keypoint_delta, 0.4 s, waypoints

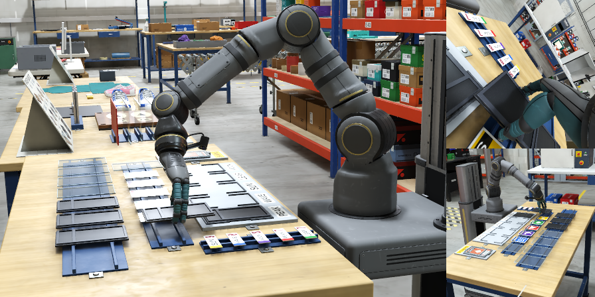R -100 387 1280, -12 99 -4, 22 -1 -97, 79, tips 13 -5 104, 17 87 105, 3 86 105. Base. Camera 423, 0 20 98, 100 2 0

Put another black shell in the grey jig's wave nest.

R579496644487497483480498512t500506502i500498501m500498500 B500500500
